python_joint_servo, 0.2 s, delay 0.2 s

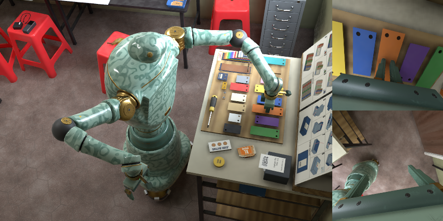R joints 35 125 -32 124 140 -83 36, 317 -474 228, 0 0 -100, 0 -100 0, 110. L joints 99 35 -110 68 120 -82 -108, 606 279 32, 0 0 -100, 29 -96 0, 13. Torso joints 260. Base. Camera 871 -901 1701, -36 45 -82, 85 51 -9
right.servo_j([0.616, 2.188, -0.566, 2.161, 2.441, -1.456, 0.629])
right.gripper.move(0.110)
left.servo_j([1.727, 0.606, -1.928, 1.178, 2.102, -1.435, -1.881])
left.gripper.move(0.013)
torso.move(0.260)
base.move(0.000, 0.000, 0.000)

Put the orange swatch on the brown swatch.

right.servo_j([0.613, 2.186, -0.565, 2.160, 2.438, -1.456, 0.631])
left.servo_j([1.748, 0.590, -1.950, 1.149, 2.136, -1.439, -1.903])
left.gripper.move(0.053)
